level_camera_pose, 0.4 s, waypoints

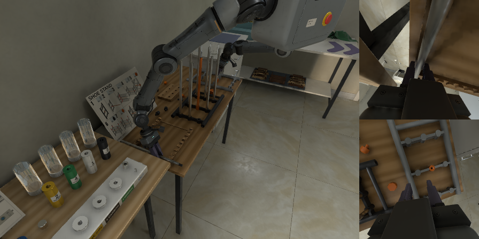R 303 724 1508, -15 93 33, 56 -19 81, 40. L -106 838 761, 39 86 -34, 46 14 88, 24. Base. Camera 862, 0 62 78, 100 0 0
R576681627485593533556481581040 L474710440539586466546514588024 B500500500

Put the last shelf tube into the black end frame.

L473710440539586466546514588000
